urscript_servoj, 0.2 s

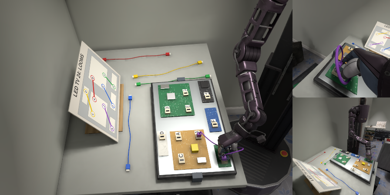R joints 13 11 -42 70 -33 -58 115, 498 -107 76, 37 17 -92, 63 -77 11, 2, tips 19 32 103, 12 55 106, 6 38 53, -9 36 47, -19 35 43. Torso joints 925. Base. Camera 1019 -71 1040, -50 -38 -78, -55 83 -6
servoj([0.2317, 0.1912, -0.7318, 1.2246, -0.5745, -1.0141, 1.9998])
rq_move(250)
set_thumb([0.019, 0.032, 0.103])
set_index([0.012, 0.055, 0.106])
set_middle([0.006, 0.038, 0.053])
set_ring([-0.009, 0.036, 0.047])
set_little([-0.019, 0.035, 0.043])
set_torso([0.925])
set_base([0.000, 0.000, 0.0000])

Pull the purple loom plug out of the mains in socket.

servoj([0.2337, 0.1878, -0.7326, 1.2120, -0.5749, -1.0101, 2.0031])
rq_move(255)
set_thumb([0.019, 0.065, 0.082])
set_index([0.022, 0.012, 0.079])
set_middle([0.006, 0.037, 0.053])
set_little([-0.019, 0.035, 0.042])
